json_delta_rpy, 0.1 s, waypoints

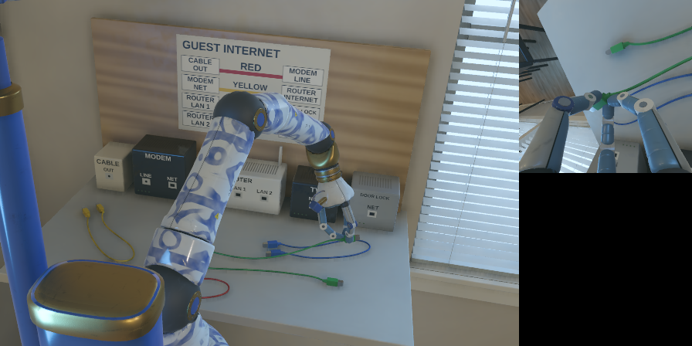R 528 -291 94, -18 -36 -92, 77 53 -36, 7, tips 0 -15 147, 7 8 144, -5 8 143. Base. Camera -609 -237 848, 87 12 -47, 16 -99 4

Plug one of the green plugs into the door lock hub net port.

{"arm": {"position": {"x": 11.9, "y": -10.6, "z": 3.6}, "rotation": {"roll": -3.5, "pitch": 9.8, "yaw": 11.7}, "grip": 0.15, "thumb": {"thumb_x": 0.0, "thumb_y": 27.9, "thumb_z": -17.9}, "index": {"index_x": -25.7, "index_y": -18.8, "index_z": -23.8}, "middle": {"middle_x": 22.9, "middle_y": -19.0, "middle_z": -21.9}}, "base": {"forward": 0.1, "left": 0.5, "turn_left": 0.0}}
